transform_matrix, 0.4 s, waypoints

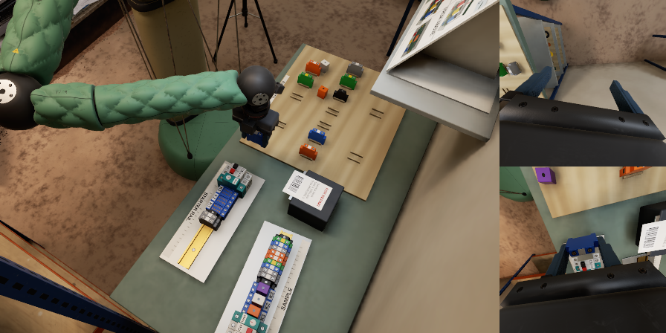R 665 -234 133, 0 1 -100, 95 32 0, 53. L 498 548 253, 0 0 -100, 0 100 0, 110. Base. Camera 1075 -625 953, -37 34 -86, 67 74 0
right matrix: -0.323 0.946 -0.001 0.665 0.946 0.323 0.005 -0.234 0.005 0.001 -1.000 0.133; gripper: 0.053
left matrix: -1.000 -0.004 -0.003 0.498 -0.004 1.000 -0.004 0.548 0.003 -0.004 -1.000 0.253; gripper: 0.110
base: 0.000 0.000 0.000

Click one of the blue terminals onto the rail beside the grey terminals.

right matrix: -0.324 0.946 0.005 0.713 0.946 0.324 -0.001 -0.391 -0.002 0.004 -1.000 0.133; gripper: 0.045
left matrix: -1.000 -0.004 -0.002 0.498 -0.004 1.000 -0.003 0.548 0.002 -0.003 -1.000 0.253
